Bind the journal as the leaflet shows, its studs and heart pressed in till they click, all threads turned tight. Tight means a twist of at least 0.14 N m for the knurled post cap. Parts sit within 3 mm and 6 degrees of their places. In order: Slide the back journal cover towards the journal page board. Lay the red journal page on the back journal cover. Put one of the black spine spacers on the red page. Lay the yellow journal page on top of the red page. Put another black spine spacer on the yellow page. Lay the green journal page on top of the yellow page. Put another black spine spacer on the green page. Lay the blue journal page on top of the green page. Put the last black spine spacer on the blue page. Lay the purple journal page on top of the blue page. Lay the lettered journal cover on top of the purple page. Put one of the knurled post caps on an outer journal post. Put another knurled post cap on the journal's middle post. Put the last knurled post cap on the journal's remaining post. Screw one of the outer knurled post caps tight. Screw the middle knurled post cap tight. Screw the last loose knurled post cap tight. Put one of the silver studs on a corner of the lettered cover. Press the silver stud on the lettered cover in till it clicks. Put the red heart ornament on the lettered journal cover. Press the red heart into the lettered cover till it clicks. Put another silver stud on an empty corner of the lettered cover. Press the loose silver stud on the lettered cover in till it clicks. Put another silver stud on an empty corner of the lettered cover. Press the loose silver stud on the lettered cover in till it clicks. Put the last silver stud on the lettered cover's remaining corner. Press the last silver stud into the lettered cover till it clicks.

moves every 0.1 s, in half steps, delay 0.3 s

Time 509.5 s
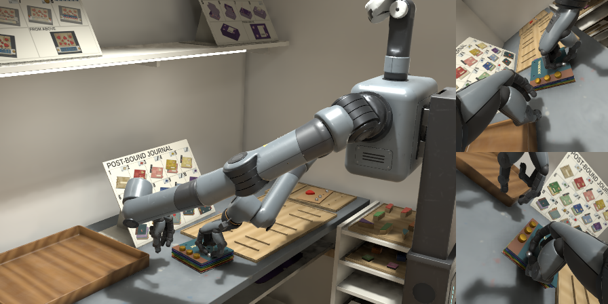C517 R492698637497600502422496563001t517532607i525555609m506545565r487542558e574615678 L457686629500600500464500407029t517476624i526430625m506430624r487460567e515609567

hold
hold
hold
R501502502
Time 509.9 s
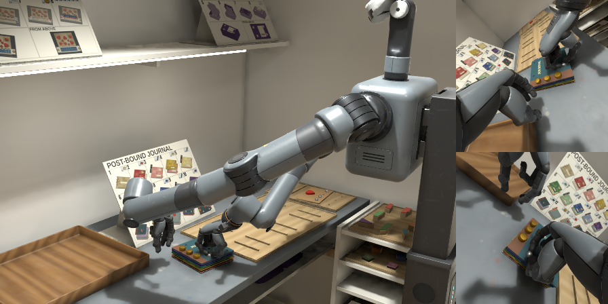C517 R492698637497600502422496563001t516532607i525555609m506544566r487542558e575616677 L457686629500600500464500407029t517476624i526430625m506430624r487460567e515609567

hold
R501502502
R501504502
R501506502
hold
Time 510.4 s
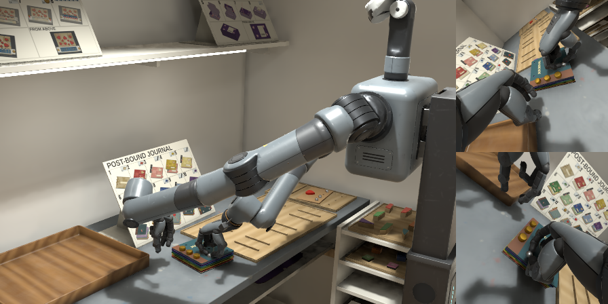C517 R492698637497600502422496563001t516532607i525555609m506544566r487542558e575616678 L457686629500600500464500407029t517476624i526430625m506430624r487460567e515609567

hold
R500506500
hold
hold
hold
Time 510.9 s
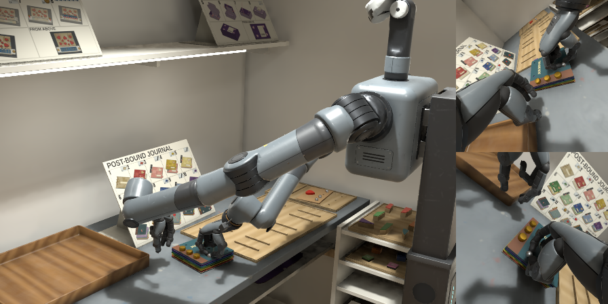C517 R492699637497600502422496563001t516532607i525555609m506544566r487542558e575616678 L457686629500600500464500407029t517476624i526430625m506430624r487460567e515609567

Rt501502500i500498500
R502502499t499500500i500499500
Rt500499500i500501500
Rt500498500i500502500
Rt500497500i500503500
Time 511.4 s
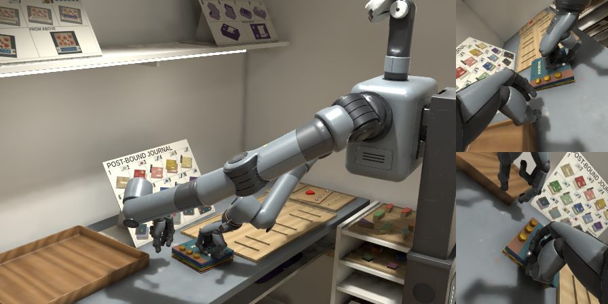C517 R492699637497600502422496563000t517533606i525554609m506544566r487542558e575616677 L457686629500600500464500407029t517476624i526430625m506430624r487460567e515609567

Rt500496500i500504500
Rt501494501i501508500m500500503r500499503
Rt501494502i501509501m500500506r500499505
Ri501508501m500500506r500499506
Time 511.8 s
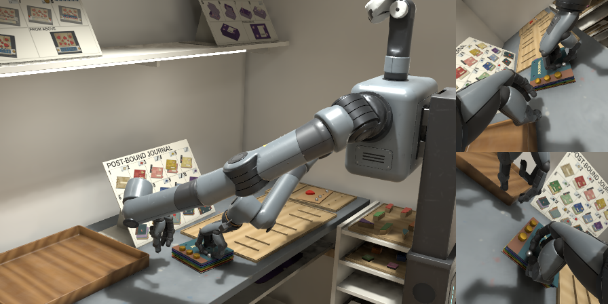C517 R492699637497600502422496563003t516531606i525557608m506544566r487542558e575616678 L457686629500600500464500407029t517476624i526430625m506430624r487460567e515609567

Rt501499502i500502501m500500507r500499506
Rt501500501i500497499m500500504
Rt501504499i500492497m500500501r500500499
Rt501508497i499489495m500500497r500500497
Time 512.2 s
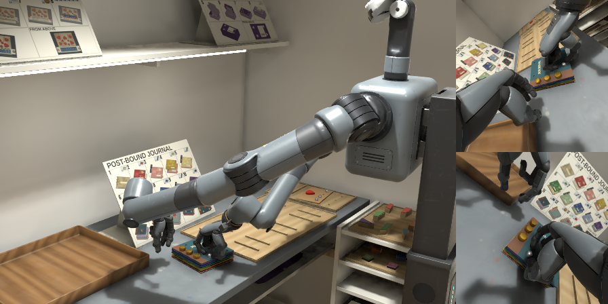C517 R492699637497600502422496563011t517527607i526566609m506544572r487540565e575616678 L457686629500600500464500407029t517476624i526430625m506430624r487460567e515609567

Rt501509497i499491496
Rt500499501i501505503m500500502r500500502
R500496500t500496502i501508504m500500503r500500503
R500490500t500495503i501509504
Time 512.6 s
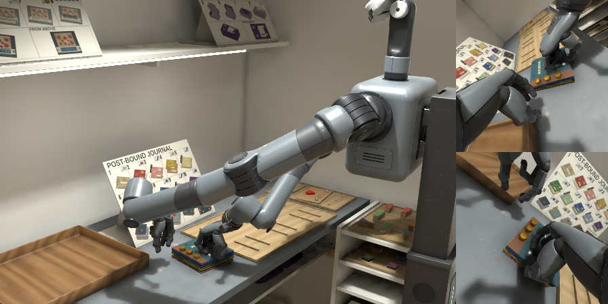C517 R492699637497600502422496563000t518533605i525556605m506544572r487540564e575616677 L457686629500600500464500407029t517476624i526430625m506430624r487460567e515609567

R500484500i500503501
R500482500t500504501i500495500
R502486499
R500492497t500505500i500494500
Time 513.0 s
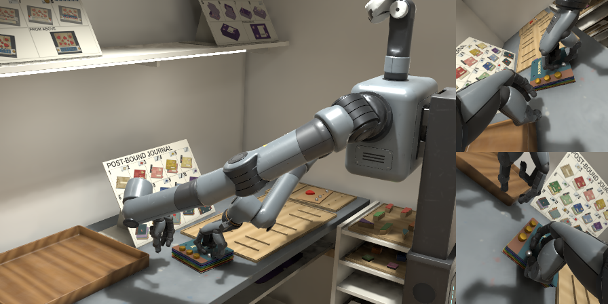C517 R492698637497600502422496563008t517529607i526564609m506544575r487540566e575616678 L457686629500600500464500407029t517476624i526430625m506430624r487460567e515609567

R501498494i500494500
R501500494i500495500
R501500494t500502500i500494500
Rt500503500i500495500
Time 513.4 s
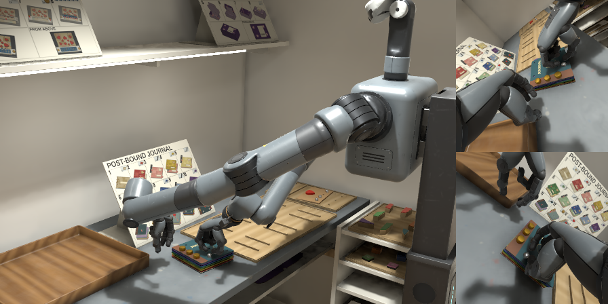C517 R492695636497600502422496563000t517534608i525557609m506544575r487540567e574615679 L457686629500600500464500407029t517476624i526430625m506430624r487460567e515609567

Rt500504500
R500502500t500505499i500498499
R500504500t500505499
R502508499t500502499
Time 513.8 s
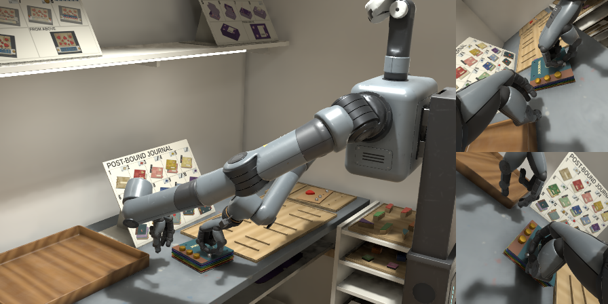C517 R492695636497600502422496563000t517537608i524551610m506544575r487540567e574615678 L457686629500600500464500407029t517476624i526430625m506430624r487460567e515609567

R500512500t500501499i500497499m500500499r500500499
R501516502t501503498i500495497m500500497r500500498
R501520502t501507497i499492496r500500497
R501526502t502511495i499489494m500500497r500500497
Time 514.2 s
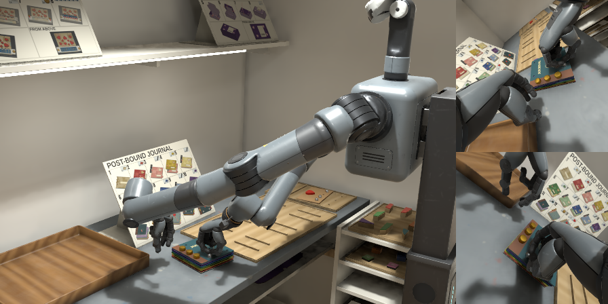C517 R492696636497600502422496563000t517539607i524551609m506544575r487540566e574615678 L457686629500600500464500407029t517476624i526430625m506430624r487460567e515609567

R501530502m500500497r500500497
R500532503i499491496m500500497r500500497
R500536503t503510497m500500497r500500497
hold
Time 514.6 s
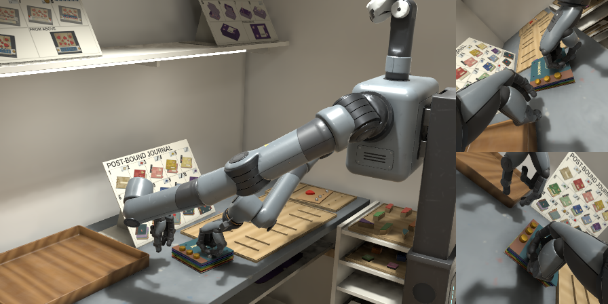C517 R492697635496600502422495563000t516540605i524549606m506544571r487540563e575616677 L457685629500600500464500407029t517476624i526430625m506430624r487460567e515609567

Rm500500497r500500497
R501526504t503508498i500494497m500500498r500500499
R502514503t502500501i500503501m500500502r500500502
R500498503t501491503i501514503m500500506r500499506e494492509
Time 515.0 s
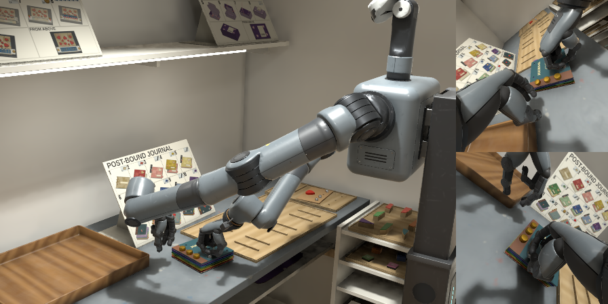C517 R492697635495600502422495563000t516539605i524548606m506544568r487540560e575616676 L458685629499600500464500407029t517476624i526430625m506430624r487460567e515609567

R500480503t501487504i502517503m500500506r500500507
R500468503i501516503m500500506
R503472500t500494501i501507501
R503484500i500501500m500500502
